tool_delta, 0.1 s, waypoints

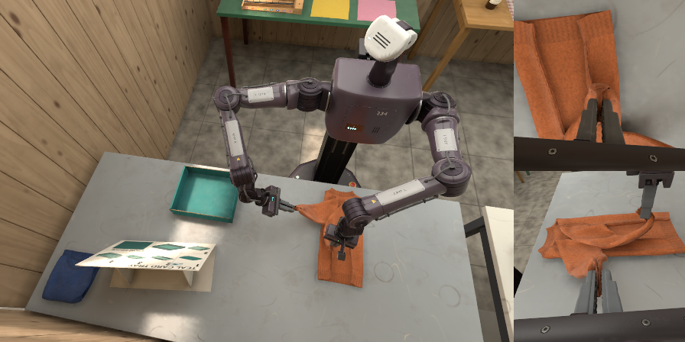R 107 1075 404, 82 56 -11, -13 0 -99, 6. L 272 1115 272, -5 100 -3, -93 -3 37, 6. Base. Camera 1231, -2 88 47, 100 3 0

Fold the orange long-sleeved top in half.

R501501501500499499498 L501499500501500501499 B500500500
